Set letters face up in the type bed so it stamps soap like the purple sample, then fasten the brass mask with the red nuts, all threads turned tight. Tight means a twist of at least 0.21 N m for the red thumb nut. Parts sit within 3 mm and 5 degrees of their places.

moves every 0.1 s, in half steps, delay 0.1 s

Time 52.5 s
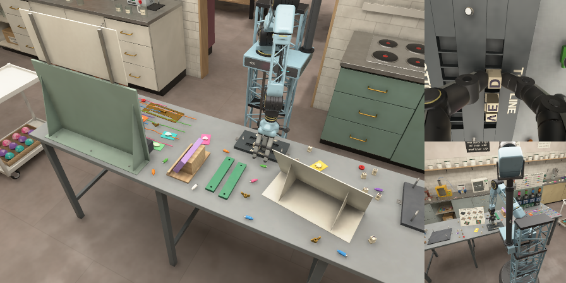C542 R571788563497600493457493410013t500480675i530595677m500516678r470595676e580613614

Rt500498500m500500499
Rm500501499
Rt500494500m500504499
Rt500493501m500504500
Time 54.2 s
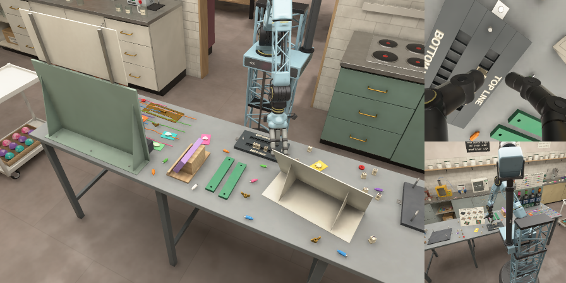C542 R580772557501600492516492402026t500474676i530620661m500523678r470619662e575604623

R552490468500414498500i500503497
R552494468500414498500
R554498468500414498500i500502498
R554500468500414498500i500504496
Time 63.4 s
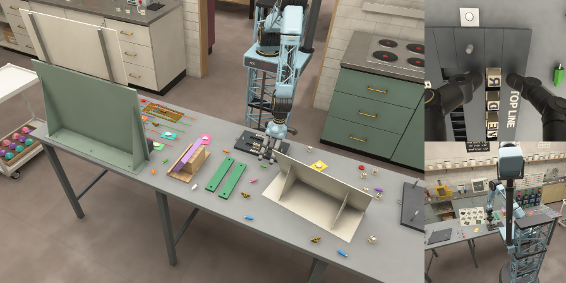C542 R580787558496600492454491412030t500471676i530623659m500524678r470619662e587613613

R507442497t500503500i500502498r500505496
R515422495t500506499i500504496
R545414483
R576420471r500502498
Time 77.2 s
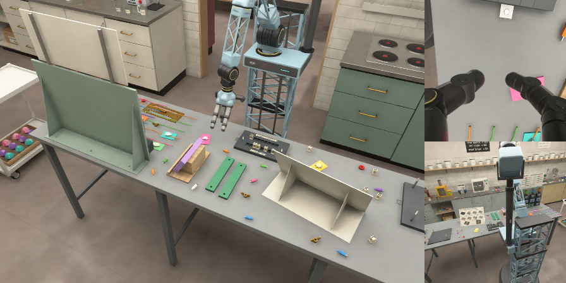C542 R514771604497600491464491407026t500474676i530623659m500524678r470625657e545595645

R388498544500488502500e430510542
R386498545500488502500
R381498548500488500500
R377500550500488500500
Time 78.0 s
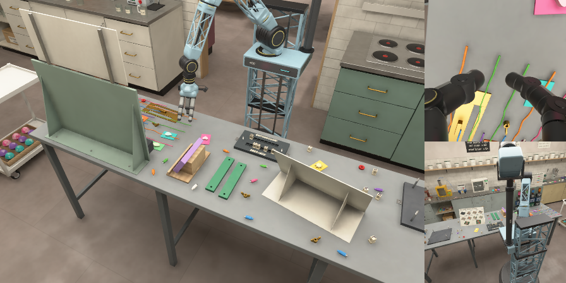C542 R463770625499600492482492402026t500474676i530623659m500524678r470625657e513602665

R373498549498488502500
R375498549498486500500
R375498551500488500500e443542537
R373498551500488502500e446546532
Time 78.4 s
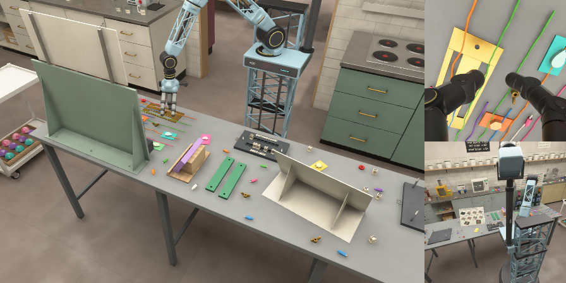C542 R436770636500600491492491401026t500474676i530623659m500524678r470625657e499610675

R373500549500488502500
R375500551500488502500
R375498551500486502500
R373498549500486502500
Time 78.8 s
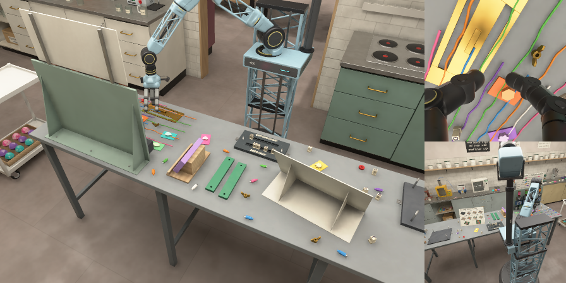C542 R409770647501600492501492400026t500474676i530623659m500524678r470625657e487621683

R373498549500488502500
R377502548500490502500
R386502545500490502500
R395504541500492502500
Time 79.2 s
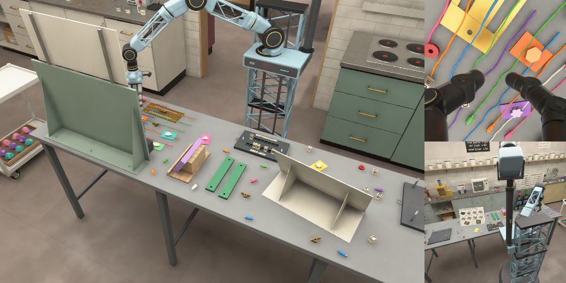C542 R382769658502600492511491401026t500474676i530623659m500524678r470625657e475638690

R407508535500494502500
R418512532
R438518524
R465526513
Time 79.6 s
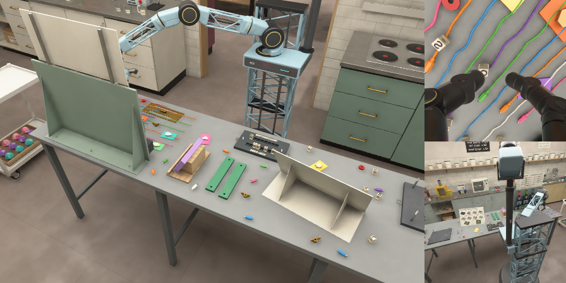C542 R361770666503600491515491402026t500474676i530623659m500524678r470625657e465660694

R485524503
hold
hold
hold
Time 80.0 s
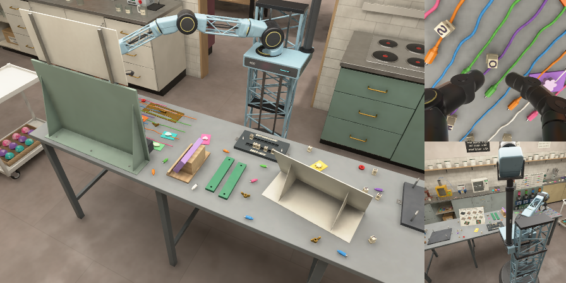C542 R356775668502600491515491402026t500474676i530623659m500524678r470625657e463670694

hold
hold
R500524498500502502500
R501546496500506500500
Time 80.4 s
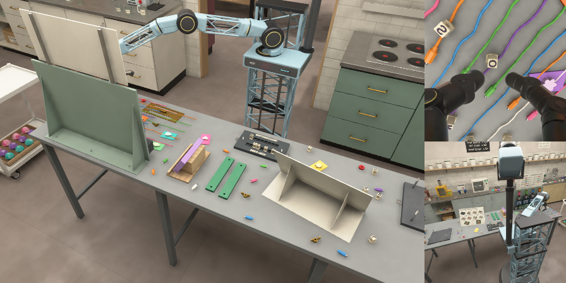C542 R356775668502600491515491402026t500474676i530623659m500524678r470625657e463669694

R500558498
R498550500
R502538500500500502500
R500526500
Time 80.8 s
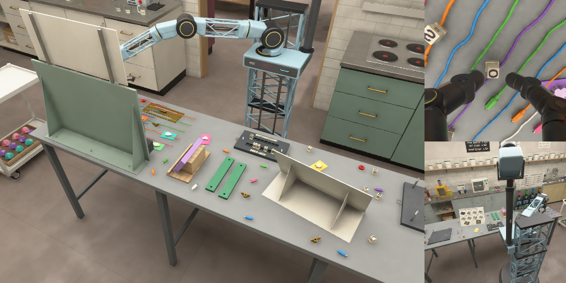C542 R356785668502600491513491401026t500474676i530623659m500524678r470625657e462676693

R500518500
R500512500
hold
hold
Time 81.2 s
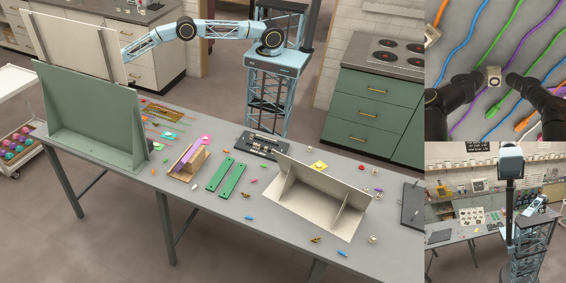C542 R356790668501600491513491401026t500474676i530623659m500524678r470625657e462679693

hold
R500500500
Rt500502500i500502498m500498500
Rt500505500m500494500
hold
Rt500505500m500494500
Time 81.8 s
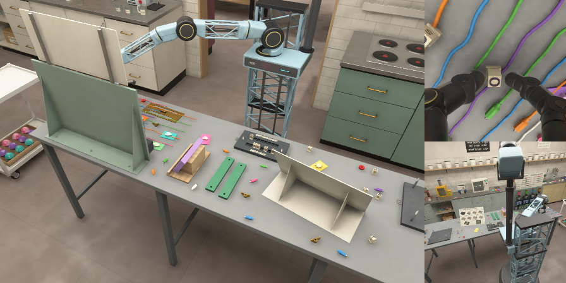C542 R356790668501600491513491401023t500475676i530622659m500522678r470625657e462679693

Rt500505500m500494500
Rt500505500m500494500
Rt500501500m500497499
Rt500503499i500501499m500493497r500497503
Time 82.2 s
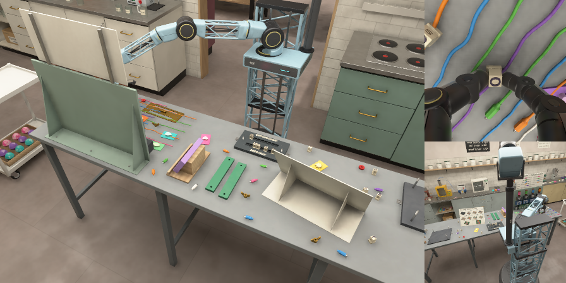C542 R356790668501600491513491401013t500480676i530622660m500517679r470625657e462679693

Rt500506497i500497502m500489495r500493506
Rt500508497i500493506m500488495
Rt500509497i500492506m500487495r500492506
Ri500494504r500492506
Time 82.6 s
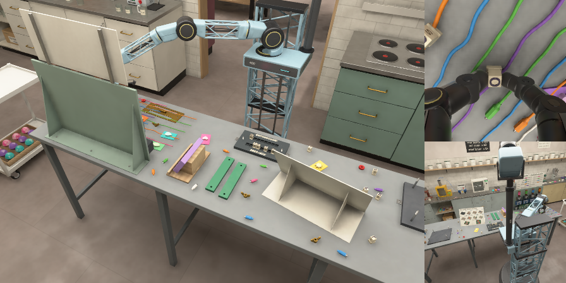C542 R356790668501600491513491401012t500480676i530615665m500516678r470619662e462679693

Ri500495503r500492506
Ri500493504r500492505
Ri500492505r500492505
R500496500i500492505r500492505
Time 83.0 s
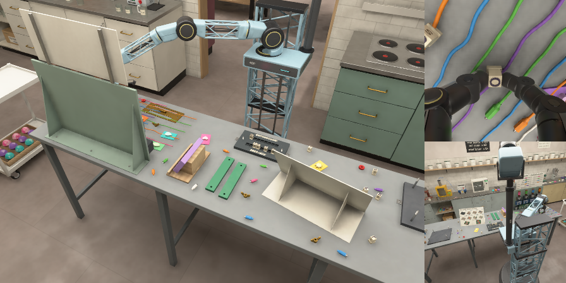C542 R356790668501600491513491401012t500480676i530608670m500516678r470609669e462679693

R500482500i500493504r500492505
R504462499r500492505
R520440494
R538428486500502500500i500497501
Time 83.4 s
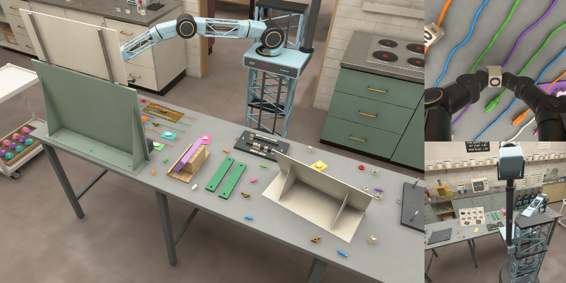C542 R357785667501600491513491401012t500480676i530600674m500516678r470600674e462675693

R560438476500504500500
R580458470500504498500
R591472464500506498500i500497501
R600480460500508498500
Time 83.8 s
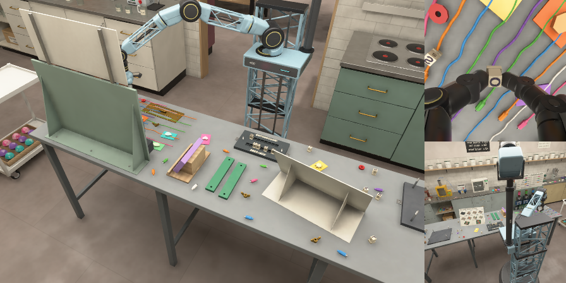C542 R370773662500600491510491401012t500480676i530597675m500516678r470598675e468652692

R613488457500510498500
R623494452500510498500
R625496449500512498500
R628498447500512498500
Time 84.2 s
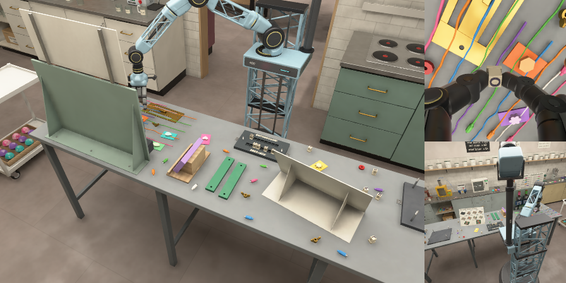C542 R395771652499600491502491400012t500480676i530595676m500516678r470598675e479631688

R629500450500512498500
R629500452500510498500
R627500449500510498500
R627498449500512498500e559452453
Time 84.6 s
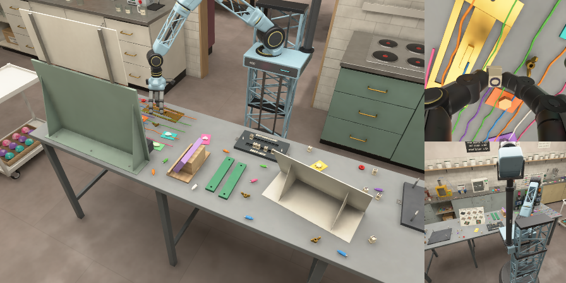C542 R422771641498600491494491401012t500480676i530595676m500516678r470598675e491616680

R627498449500512498500e561456452
R628498447500510498500e561462456
R627500449500510498500e561466456
R627500449500512498500e563468454
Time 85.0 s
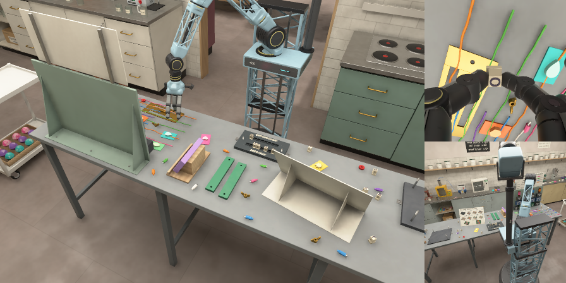C542 R450771630498600491485491402012t500480676i530595676m500516678r470598675e505607670

R627500449500512498500e565470452
R629500450500510498500e568474451
R627500449500510498500
R625500449500510498500
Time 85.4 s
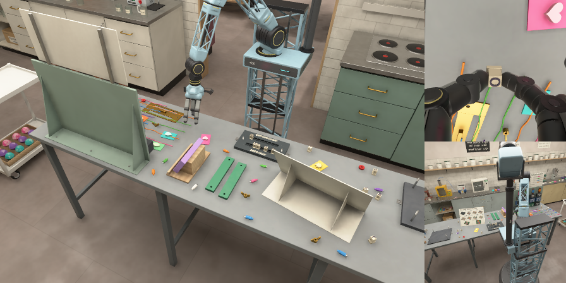C542 R478771619498600492476491403012t500480676i530595676m500516678r470598675e519600660

R623500450500512498500
R623500452500512498500e563484464
R623500450500510498500e555486473
R621500452500510500500e555490473
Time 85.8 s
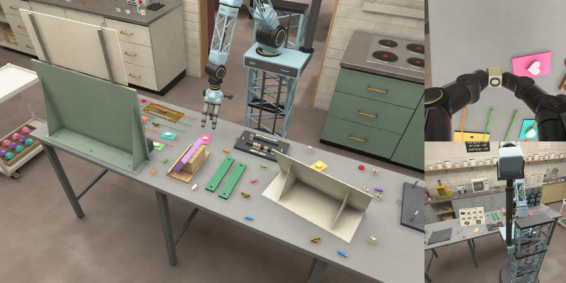C542 R504771608497600492468491406012t500480676i530595676m500516678r470598675e534596650

R619500452500510500500e557492473
R616498455500510498500e555494473
R612500456500510498500e555498473
R610504456500508500500e553502470
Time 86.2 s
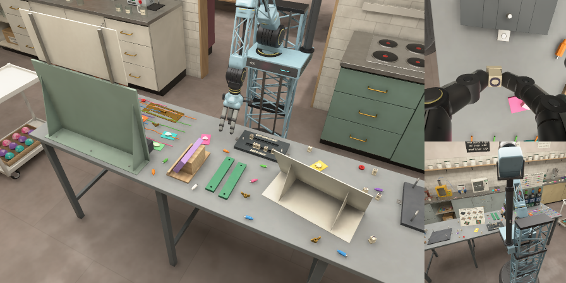C542 R529771598497600492461492408012t500480676i530595676m500516678r470598675e547595644

R610506456500508500500e552506468
R603512458e555510463
R589518464498504500500e558514459
R560528476e543520462
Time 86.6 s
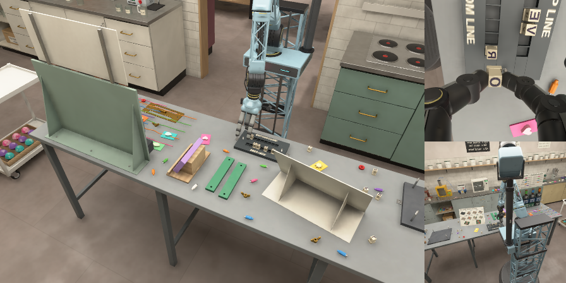C542 R552773589496600493457492410012t500480676i530595676m500516678r470598675e559596636

R529532488e522524466
R507522497e505516478
Re497504493
hold
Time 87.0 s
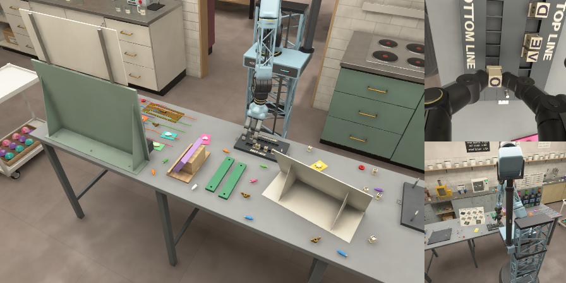C542 R558778586496600492456491411012t500480676i530595676m500516678r470598675e566600629

hold
R500512500500498500500
R500524500
R500526498500498500500
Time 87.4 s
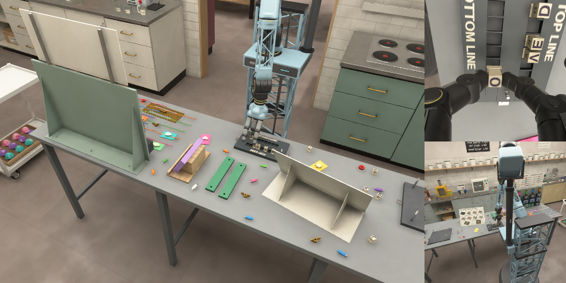C542 R558780586496600492457491410012t500480676i530595676m500516678r470598675e566600628

R500520498
R500514500
R500512502
R500510502
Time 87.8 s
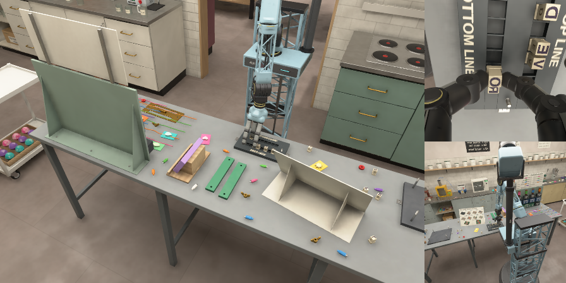C542 R558784586496600492457491410012t500480676i530595676m500516678r470598675e566604624

R498508500
R498508500
R500508500
R502510500
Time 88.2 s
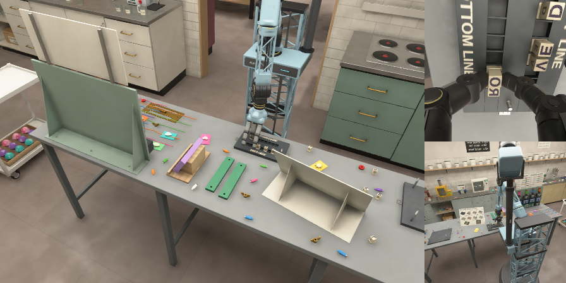C542 R558786586496600492457491410012t500480676i530595676m500516678r470598675e566605622

R500510500
hold
hold
Rt500504498m500494498
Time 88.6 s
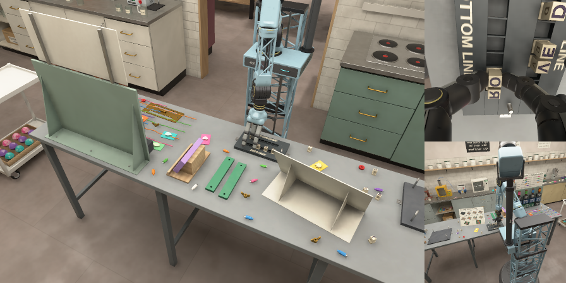C542 R558787586496600492457491410011t500481676i530595676m500516678r470598675e566607621

Rt500501500m500499500
Rt500499500m500501500
Rt500499500
Rt500498500m500500499
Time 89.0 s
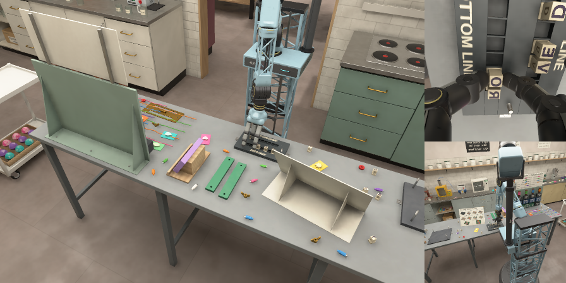C542 R558787586496600492457491410014t500480676i530595676m500518679r470598675e566607621

Rt500498500m500500499
Rt500494500i500502499m500505499r500502499
Rt500491501i500515492m500507500r500514492
Rt500490501i500520489m500506500r500515491
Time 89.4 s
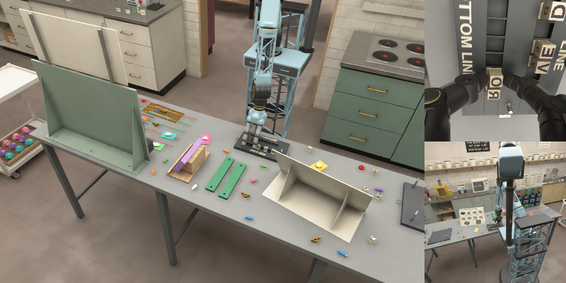C542 R558788586496600492457491410018t500479675i530596676m500520678r470599675e566607621

Rt500491501i500520488m500503500r500513491
Rt500492501i500516489r500507495
R502502502i500511491m500499500r500513489
R502492502
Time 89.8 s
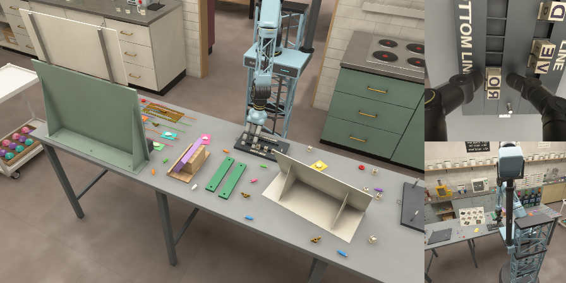C542 R558787586496600492457491410028t500472675i530619662m500524678r470612668e566607621

R502478502r500510492
R491456506t500501501i500502498r500508493
R475436513500502500500t500505500r500505496
R447436528500508500500i500501499
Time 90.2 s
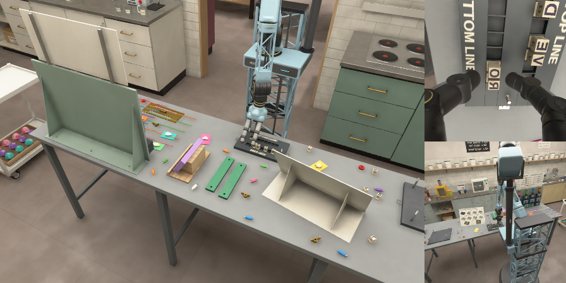C542 R557781587496600492457491410031t500469676i530624658m500523678r470624658e565603625

R417452546500514500500
R394470557502522498500r500501499
R383484561502530498500r500502498
R380492565500534500500t500501500
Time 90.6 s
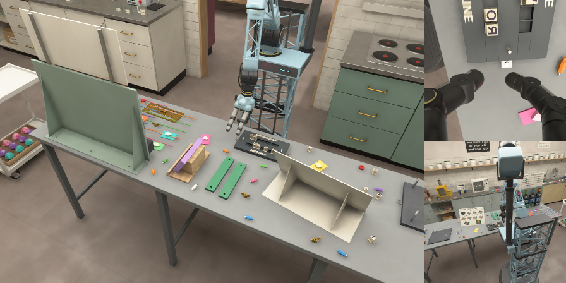C542 R538771597495600493446491416027t500473676i530624657m500523678r470623659e555594640

R382498563500536500500
R382498563500536500500
R382498563502536500500r500503497
R382498563502536502500e440506542
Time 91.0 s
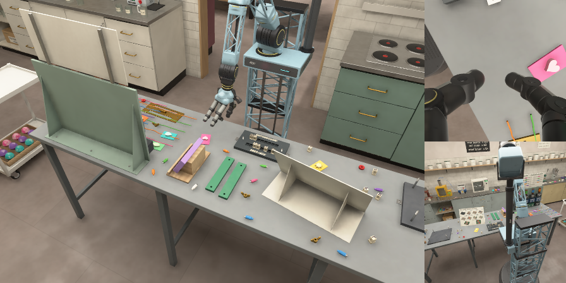C542 R513771610494600494426491434026t500474676i530625657m500523678r470623659e540594649

R382498563500536502500e439508544
R380500565500536500500e444510541
R382498563500536500500e447512538
R383498561502536502500e449514538
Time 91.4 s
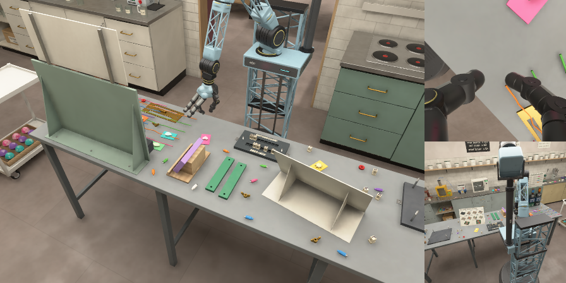C542 R487771624493600496410492456026t500474676i530625657m500523678r470622659e527595659

R382498563502536502500e451516537
R382500563500534502500e452520533
R381498561500534502500
R383498561500536500500
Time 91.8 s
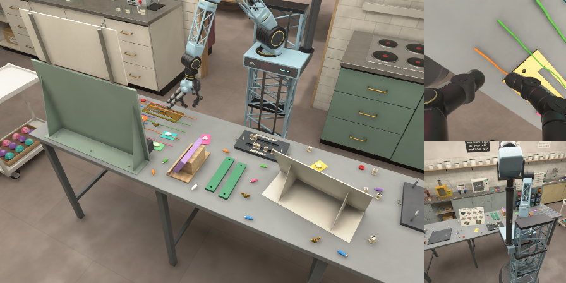C542 R462770638492600498402492481026t500474676i530625657m500523678r470622659e515599668

R382498563500536500500
R382498563500536502500
R382498563502536502500
R382498563502536502500
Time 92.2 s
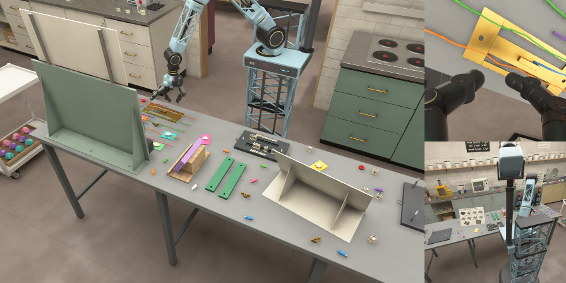C542 R436770651492600500401492509026t500474676i530625657m500523678r470622659e505605674

R381498561500534502500
R380498563500534502500e448546524
R382498563500536502500e448550522
R382498563502536502500e449556518
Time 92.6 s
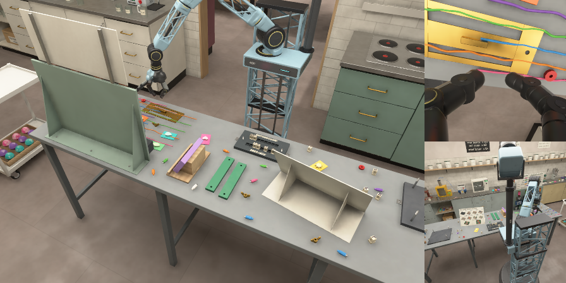C542 R411769665493600503406492534026t500474676i530625657m500523678r470622659e494614678

R380500563502536502500
R380500563500532502500
R382502563500528502500
R392506557500522502500
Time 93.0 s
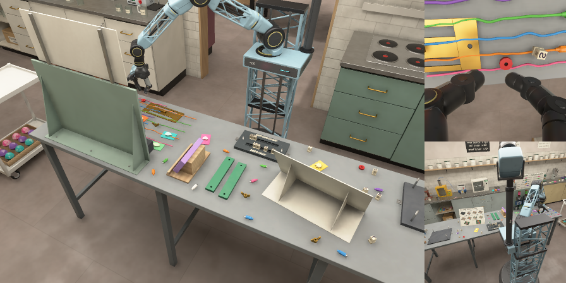C542 R385769679494600505418492557026t500474676i530625657m500523678r470622659e482628683

R406512550502514502500
R431518536
R463526521
R486522507499500504500
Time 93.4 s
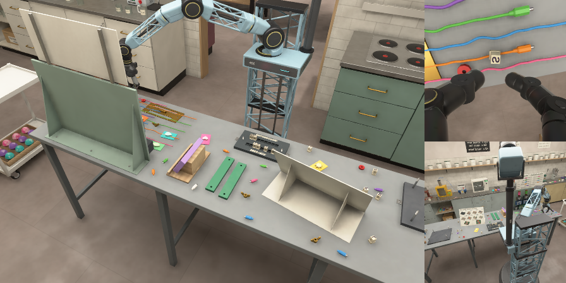C542 R367772689495600506424492564026t500474676i530625657m500523678r470622659e472645688

hold
R500500500
hold
hold
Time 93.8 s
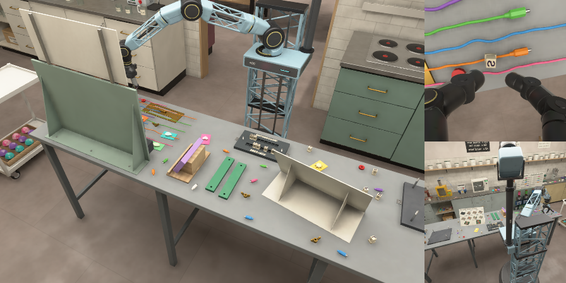C542 R366775689493600505424491564026t500474676i530625657m500523678r470622659e471647688

R502524500500498500500
R502546498
R500556498
R500548498
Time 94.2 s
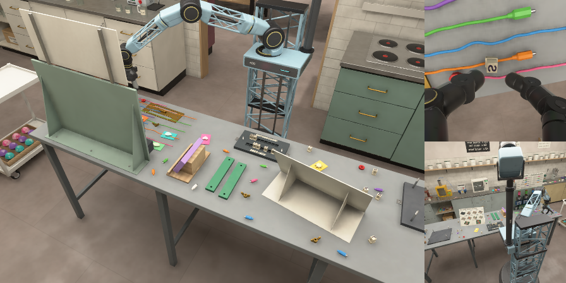C542 R366781689493600505423492564026t500474676i530625657m500523678r470622659e470650688

R502538500
R500528500
R500518500
R500510500
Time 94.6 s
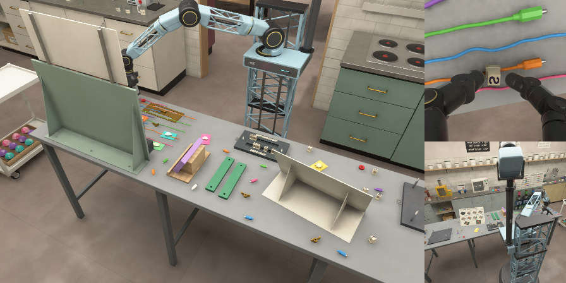C542 R366789689493600505423492564026t500474676i530625657m500523678r470622659e468656688

hold
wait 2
Rt500502500m500498500r500502498
Rt500505500m500495500
Rt500505500
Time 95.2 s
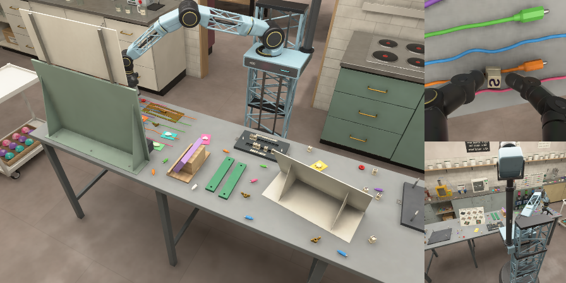C542 R366790689493600505423491564026t500474676i530625657m500523678r470622659e467657688

Rt500505500m500495500
Rt500505500m500495500
Rt500505500m500495500
Rt500501500m500499500
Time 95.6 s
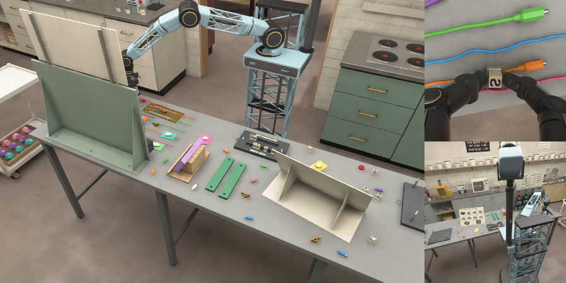C542 R366790689493600505423491564015t500479676i530625657m500518678r470621660e467657688

Rt500503499i500499501m500495498r500502498
Rt500505498i500494505m500490496r500499501
Rt500508497i500493506m500488495r500495504
Ri500492506r500492506
Rt500509497i500492506m500488496r500491506
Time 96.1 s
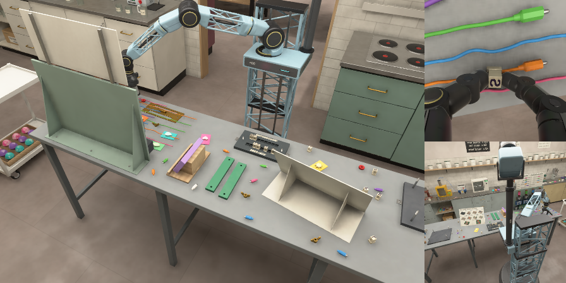C542 R366790689493600505423491564012t500481676i530619661m500516678r470618663e467657688

Ri500492506r500492506
Rt500508497i500492505r500492505
Ri500492505r500492505
R500496500i500492505r500496503
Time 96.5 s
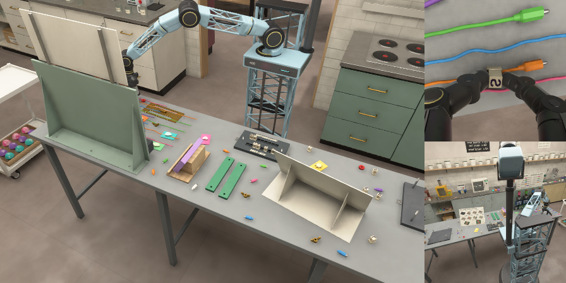C542 R366790689493600505423491564012t500481676i530610668m500516678r470608670e467657688

R500482500i500492505r500495503
R504464499500498500500i500492505
R519440490i500491504r500502499
R539428480500494500500
